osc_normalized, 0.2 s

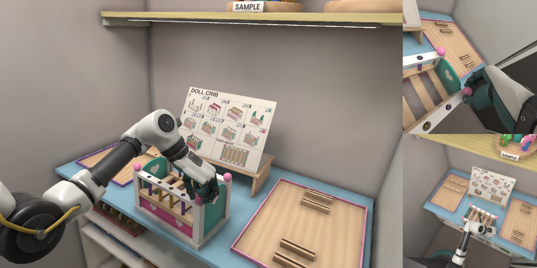R 508 -396 181, 1 1 -100, 30 -96 -1, 18, tips 15 29 124, 24 61 126, 7 63 125, -9 41 57, -21 41 52. Base. Camera 14 -633 601, 83 40 -40, 45 -89 3

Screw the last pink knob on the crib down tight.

[0.002, 0.001, -0.001, -0.001, 0.001, -0.646, 0.93, 0.000, 0.000, 0.000, 0.001, -0.006, 0.000, 0.000, 0.000, 0.000, -0.003, 0.005, -0.006, -0.002, 0.005, -0.006, 0.000, 0.000, 0.000]
